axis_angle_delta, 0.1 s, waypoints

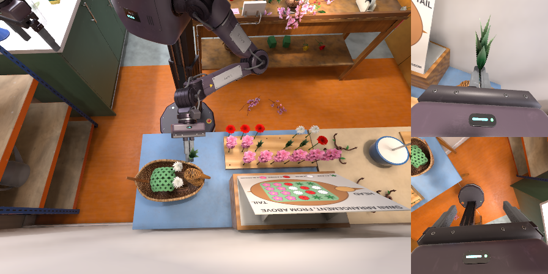R 401 -191 537, 0 -1 -100, 0 -100 1, 110. L 521 363 333, 82 40 -40, 52 -81 27, 3. Base. Camera 659 493 960, -34 -16 -92, -39 92 -2

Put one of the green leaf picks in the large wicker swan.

right position: 0.0 0.0 0.0; rotation: 0.96 -0.25 -0.13 0.1
left position: 2.2 -1.5 -0.9; rotation: -0.33 0.79 0.51 9.4; gripper: 0.0
base: 0.0 0.0 0.0
